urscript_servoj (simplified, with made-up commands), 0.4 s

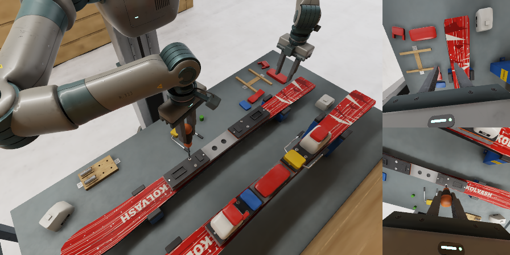R joints 82 40 -85 117 84 -92 -113, 529 -166 260, 0 0 -100, 17 -99 0, 29. L joints 82 68 -106 115 77 -71 -40, 488 403 144, 0 0 -100, 100 0 0, 50. Torso joints 892. Base. Camera 833 -361 801, -48 33 -81, 62 78 -4
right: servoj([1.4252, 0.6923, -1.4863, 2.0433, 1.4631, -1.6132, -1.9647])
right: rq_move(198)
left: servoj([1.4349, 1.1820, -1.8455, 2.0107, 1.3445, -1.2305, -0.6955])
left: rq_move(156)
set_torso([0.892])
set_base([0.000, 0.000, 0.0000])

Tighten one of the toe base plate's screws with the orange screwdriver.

right: servoj([1.3862, 0.6869, -1.4463, 2.0385, 1.4457, -1.6372, -0.8915])
right: rq_move(255)
left: servoj([1.4358, 1.1807, -1.8450, 2.0089, 1.3466, -1.2318, -0.6966])
set_base([0.000, 0.000, 0.0002])
